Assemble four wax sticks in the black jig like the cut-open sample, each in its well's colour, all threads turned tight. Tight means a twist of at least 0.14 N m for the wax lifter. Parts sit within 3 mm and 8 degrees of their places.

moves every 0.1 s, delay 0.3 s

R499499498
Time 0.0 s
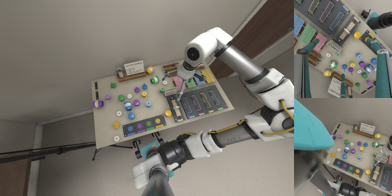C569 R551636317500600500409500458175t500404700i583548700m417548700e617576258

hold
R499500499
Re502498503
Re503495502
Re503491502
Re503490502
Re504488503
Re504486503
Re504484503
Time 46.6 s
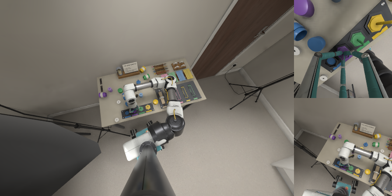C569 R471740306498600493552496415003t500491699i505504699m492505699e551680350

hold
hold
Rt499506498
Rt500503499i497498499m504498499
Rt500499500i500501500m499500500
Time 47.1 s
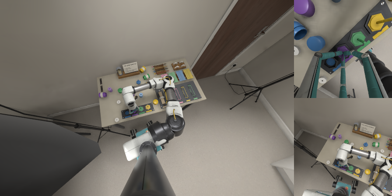C569 R471741306499600498552498415003t500491699i505504699m493505699e548680351

Ri501501500
Rt500498500i502501500m498501500
Rt500498500i502501500m498501500
Rt500497500i503501500m497502500
Rt500494500i507504500m495503500
hold
Ri505502500
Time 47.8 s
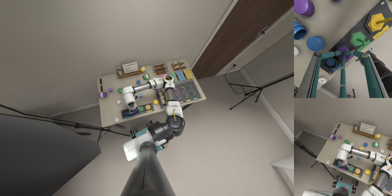C569 R471741305499600497552498415010t500488699i508506699m490506699e548681350

hold
R499494498m499500500
R499486498
R499473499e498483505
R500460500e497466509
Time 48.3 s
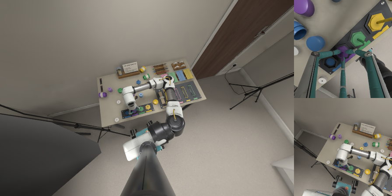C569 R471741305499600497552498415021t500483699i515509700m485509699e548680350

R501456514501500500500e506458510
R503461535e522462508
R505471556
R507481570
R508489576
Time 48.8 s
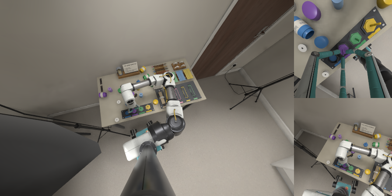C569 R472728310499600498552499415021t500483699i515509700m485509699e549669354

R508493577
R508495577
R508496577502500500500
R508497577
R508498577
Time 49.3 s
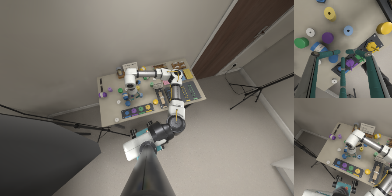C569 R474723340499600497552498415021t500483699i515509700m485509699e561663353

R508499577
R508501577
R507503570
R506506559
R504508543502500500500
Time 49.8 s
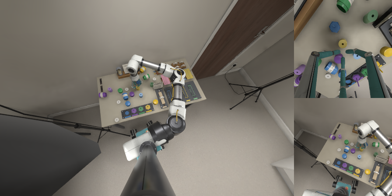C569 R477722368499600498552499415021t500483699i515508700m485509699e564661353

R503510528
R502510516
R501509507
R500506502
R499504499
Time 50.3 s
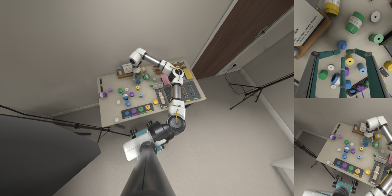C569 R479726389499600499552499415021t500483699i515508700m485509699e561661353

hold
hold
hold
R500500499
R500504499
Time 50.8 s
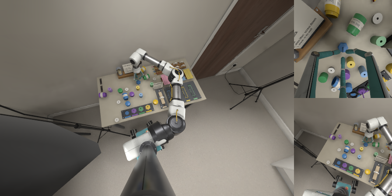C569 R479728390499600500552500415021t500483699i515508700m485509699e560662353

R500511499
R500524499
R499534499
R499532499
R499524498
R499514498
